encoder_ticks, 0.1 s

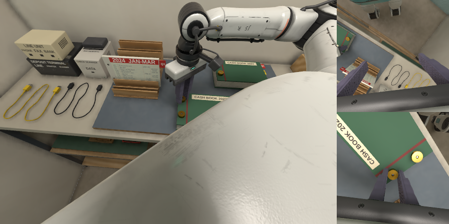R joints 84 69 -83 126 -91 92 -125, 359 -282 81, 0 0 -100, -3 100 0, 24. L joints 158 10 -121 70 -25 105 -130, 368 63 457, 0 0 -100, 0 100 0, 128. Torso joints 375. Base. Head -37 56. Camera 127 -43 472, 45 -33 -83, -60 -80 0
3006,2832,1100,3483,1016,3097,629,24,3840,2157,676,2841,1765,3242,568,128,375,0,0,2048,1631,2686

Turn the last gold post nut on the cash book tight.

3015,2834,1088,3484,1016,3091,956,0,3840,2158,676,2842,1765,3241,568,128,376,0,0,2048,1632,2685
